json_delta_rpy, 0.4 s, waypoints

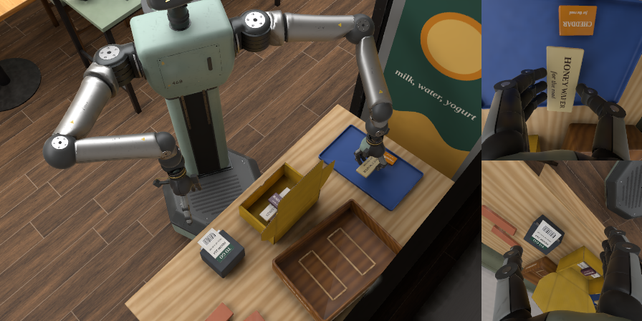R 446 -120 201, 29 9 -95, -93 27 -26, 126, tips 0 -75 145, 23 74 147, 0 74 147, -23 74 147. L 422 587 68, 7 7 -99, 88 46 10, 46, tips 0 33 145, 23 -31 147, 0 -31 147, -23 -31 147. Base. Camera 1194 -83 1646, -51 10 -85, 28 96 -5

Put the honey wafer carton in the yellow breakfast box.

{"right": {"position": {"x": -0.4, "y": 0.1, "z": 0.1}, "index": {"index_x": 0.0, "index_y": -0.1, "index_z": 0.0}, "middle": {"middle_x": 0.0, "middle_y": -0.1, "middle_z": 0.0}, "ring": {"ring_x": 0.0, "ring_y": -0.1, "ring_z": 0.0}}, "left": {"position": {"x": -77.9, "y": -118.2, "z": 58.9}, "rotation": {"roll": 5.0, "pitch": -7.3, "yaw": 0.1}, "grip": 0.25, "thumb": {"thumb_x": 0.0, "thumb_y": -5.8, "thumb_z": -1.3}, "index": {"index_x": 0.0, "index_y": 3.2, "index_z": -0.2}, "middle": {"middle_x": 0.0, "middle_y": 3.0, "middle_z": -1.2}, "ring": {"ring_x": 0.0, "ring_y": 3.6, "ring_z": -0.4}}, "base": {"forward": 0.1, "left": -0.2, "turn_left": 0.0}}
